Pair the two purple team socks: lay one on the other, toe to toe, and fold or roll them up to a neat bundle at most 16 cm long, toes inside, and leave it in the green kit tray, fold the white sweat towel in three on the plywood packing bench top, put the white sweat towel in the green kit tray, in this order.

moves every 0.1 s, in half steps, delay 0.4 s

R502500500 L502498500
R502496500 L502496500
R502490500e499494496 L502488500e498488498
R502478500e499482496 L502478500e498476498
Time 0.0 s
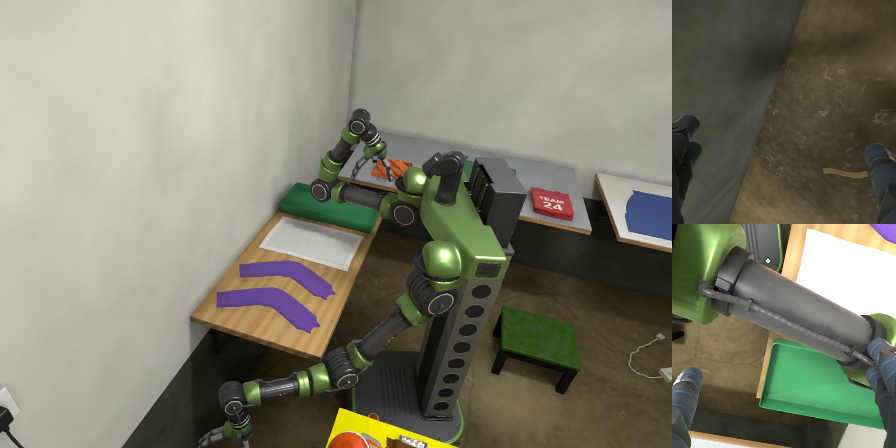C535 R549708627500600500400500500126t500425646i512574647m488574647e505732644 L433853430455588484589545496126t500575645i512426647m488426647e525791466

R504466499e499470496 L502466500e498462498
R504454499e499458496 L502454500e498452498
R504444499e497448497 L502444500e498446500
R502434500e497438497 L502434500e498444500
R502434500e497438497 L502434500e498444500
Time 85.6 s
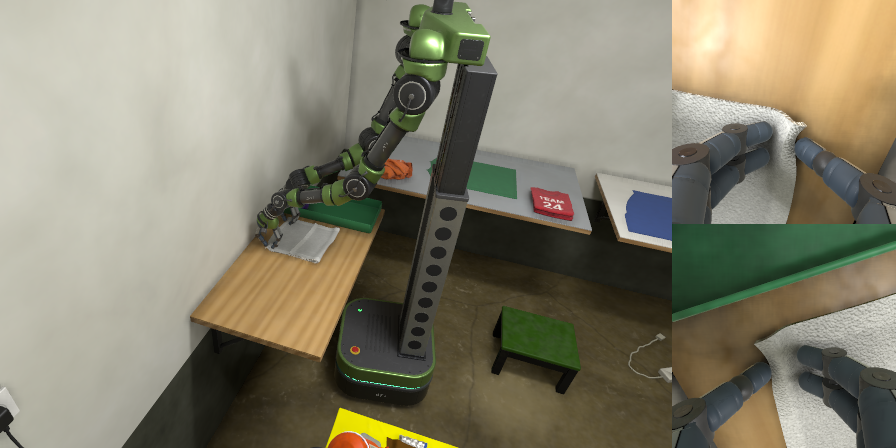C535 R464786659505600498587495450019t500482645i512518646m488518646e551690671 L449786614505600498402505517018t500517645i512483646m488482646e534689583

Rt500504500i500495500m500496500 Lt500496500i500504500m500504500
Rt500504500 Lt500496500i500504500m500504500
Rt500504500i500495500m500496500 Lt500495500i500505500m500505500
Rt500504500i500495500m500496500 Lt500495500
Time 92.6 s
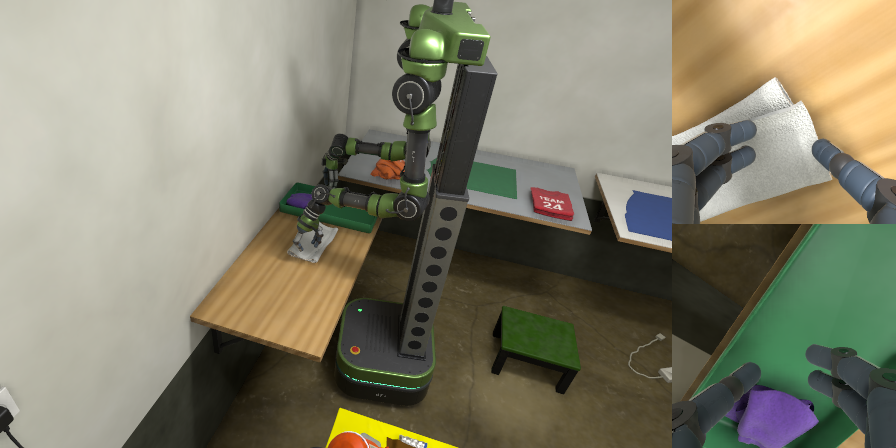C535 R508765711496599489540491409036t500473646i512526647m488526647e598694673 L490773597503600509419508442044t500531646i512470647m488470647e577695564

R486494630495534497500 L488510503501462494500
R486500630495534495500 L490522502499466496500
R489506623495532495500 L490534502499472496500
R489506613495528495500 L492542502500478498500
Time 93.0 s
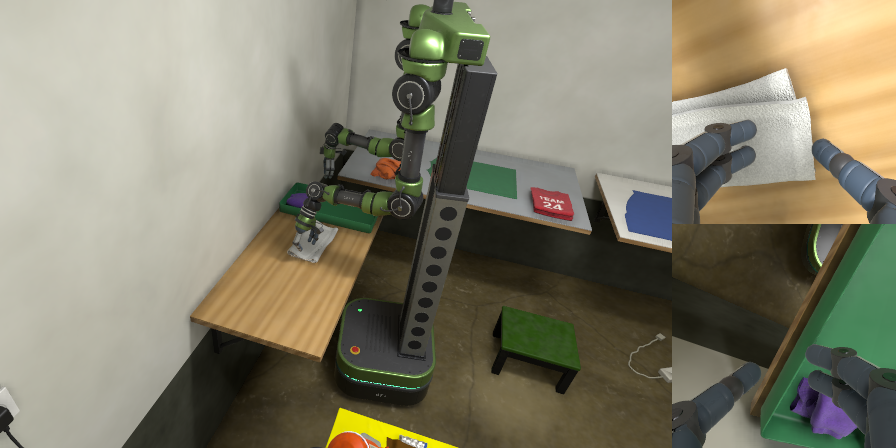C535 R506762733496599486521487403036t500473646i512526647m488526647e584696677 L488772598505599512435512425044t500531646i512470647m488470647e572695567

R492504592497524497500 L494548501500486498500
R492500574498518498500 L500550500
R495498550498514498500 L502544498
R497498533 L503534497
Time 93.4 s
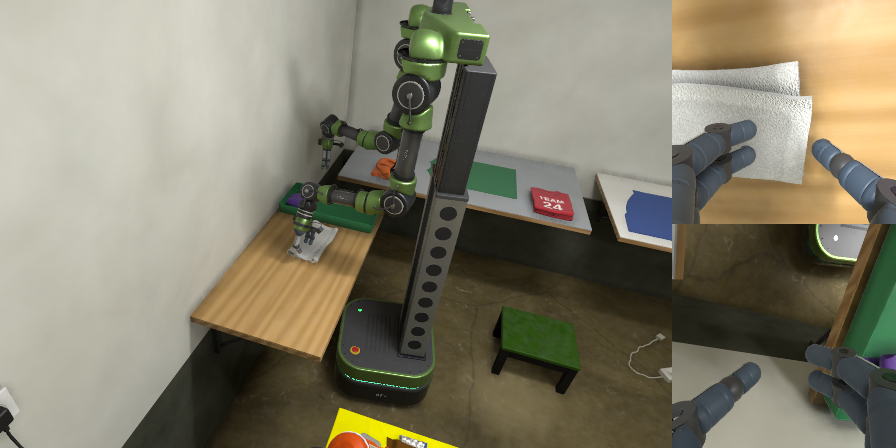C535 R503762755495598482502482402036t500473646i512526647m488526647e569694690 L486775598505599513452514413044t500531646i512470647m488470647e566696570

R500498516 L502520498
R501498506502502500500
hold
hold
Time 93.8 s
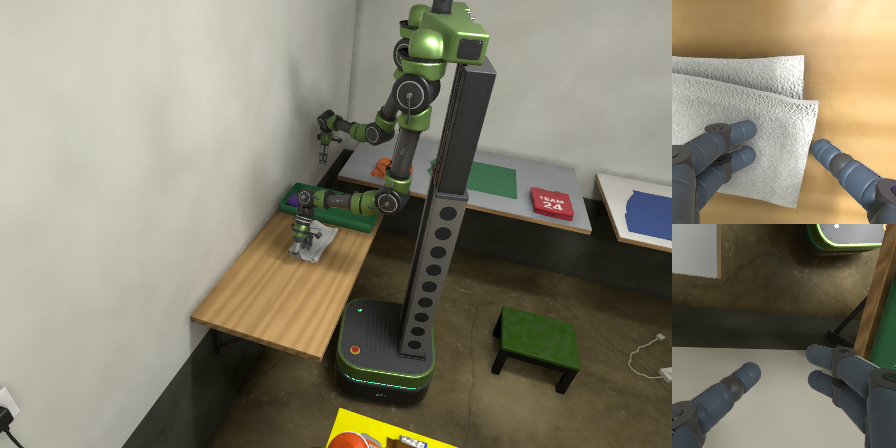C535 R501763770494598480489480403036t500473646i512526647m488526647e561691701 L485783599506599512458514410044t500531646i512470647m488470647e562696572

hold
hold
hold
hold
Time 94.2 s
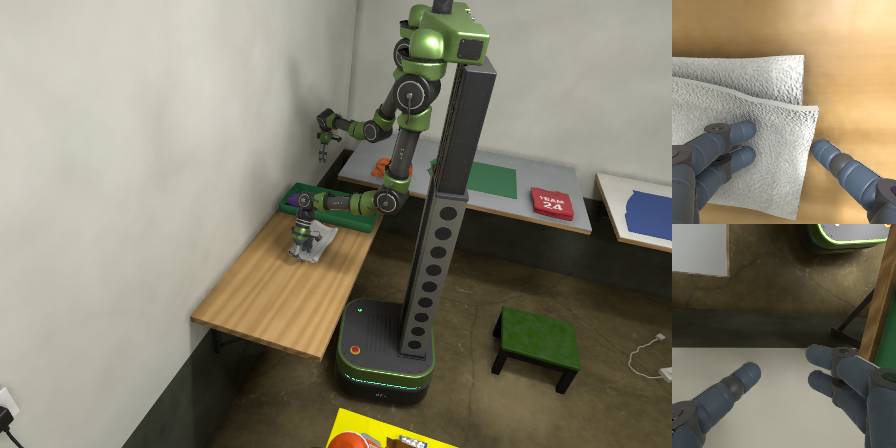C535 R501763772494598480487480403036t500473646i512526647m488526647e559690703 L485786599505599513458514410044t500531646i512470646m488470647e561695572

R501496496
hold
hold
Li500501500
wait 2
L502502498500500500500t500495500i500505500m500505500
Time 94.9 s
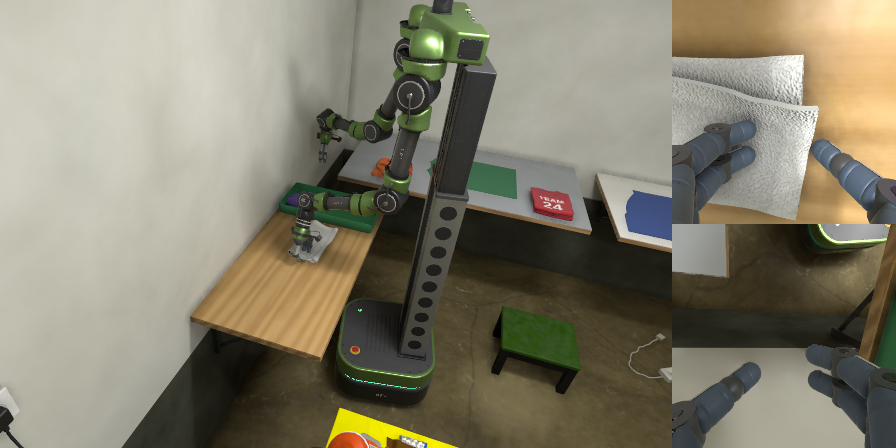C535 R501763772494598481487480403036t500473646i512526647m488526647e559690703 L485786599505599513458514410044t500531646i512470646m488470647e561695572

L502502498502500500500
L502502498504500499500t500495500m500505500
L501502496504500499500t500495500i500505500m500505500
L501502496504500499500t500495500i500505500m500505500
L501502496504500499500t500495500i500505500m500505500
L502502498503500497500t500495500i500505500m500506500
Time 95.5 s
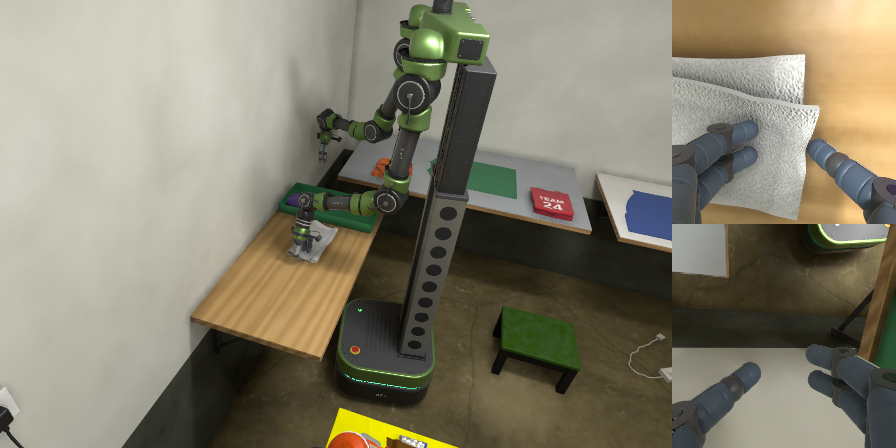C535 R501763772494598481487480403036t500473646i512526647m488526647e559690703 L485786599506599514458515410038t500527646i512472647m488472647e561695572

L503502497503500497500t500495500i500505500m500506500
L503502497503500497500t500495500i500506500m500506500
L503502495506500499500t500495500i500506500m500507500
Lt500495500i500506500
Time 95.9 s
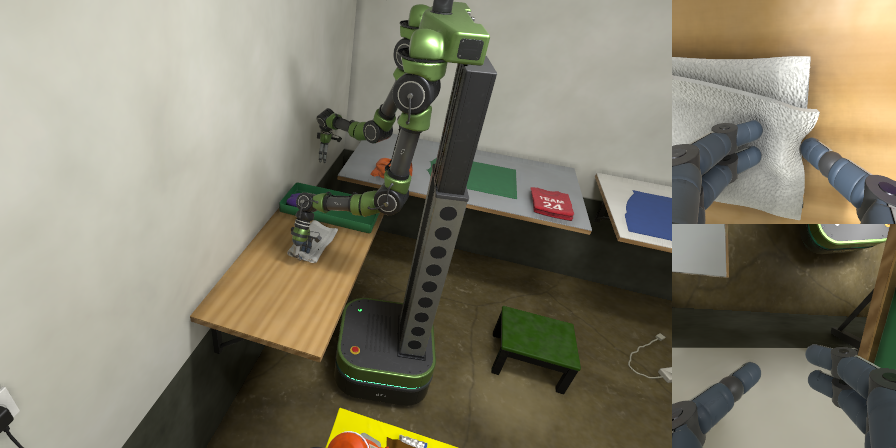C535 R501763772494598481487480403036t500473646i512526647m488526647e559690703 L485786599506598516458518411030t500521646i512475647m488475647e561695572

L501504496504500499500t500494500i500507499m500507499
R502498498 L502504498503500497500t500494500i500507499m500508499
L502504498503500497500t500494499i500507499m500508499
Lt500493499i500507499m500503499
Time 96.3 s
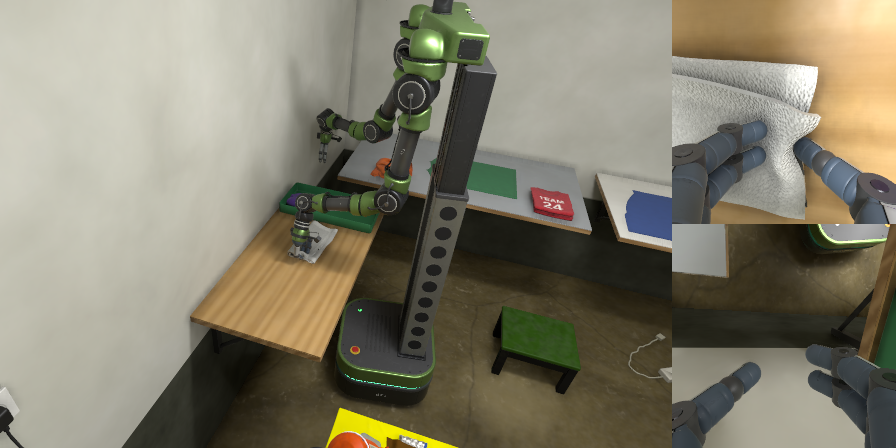C535 R501763772494598481487480403036t500473646i512526647m488526647e559690703 L485786599508598519459521411021t500516646i512479647m488479648e561695572

L503504495502500500500t500493499
Li500502499
Lt500497499i500504499m500505499
Lt500494497i500507498m500508498
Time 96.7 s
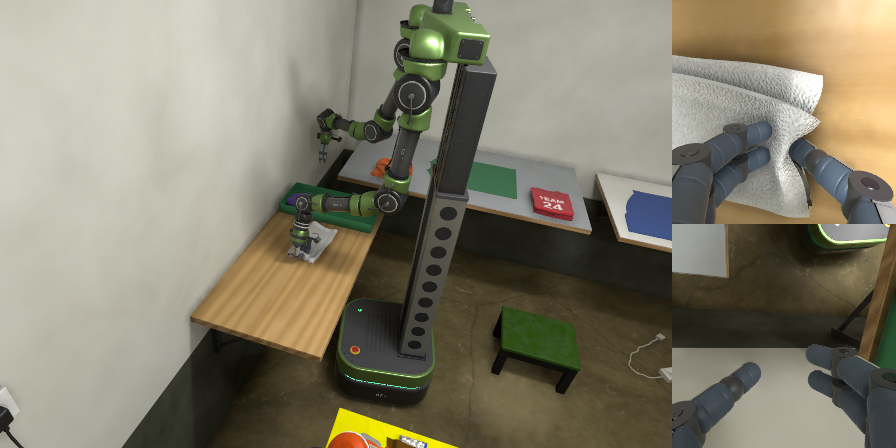C535 R501763772494598481487480403036t500473646i512526647m488526647e559690703 L485786599509597522459524412012t500511646i512482647m488482648e561695572

Lt500491495i500510497m500511497
hold
hold
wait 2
L505488503498502502500
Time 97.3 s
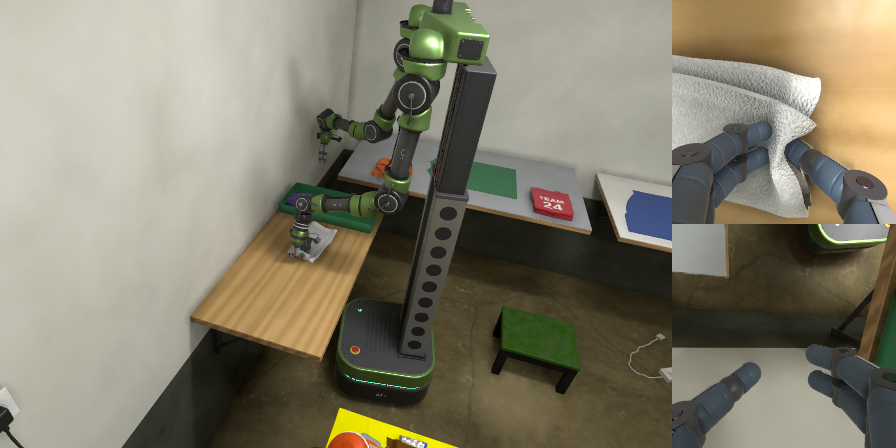C535 R501763772494598481487480403036t500473646i512526647m488526647e559690703 L485786599509597523459524412008t500507645i512483647m488483647e561695572

L507470511497502505500
L511444520494504510500
L513424530495504513500
L519410539495508515500
L523402546495512515500
L529400557495518515500
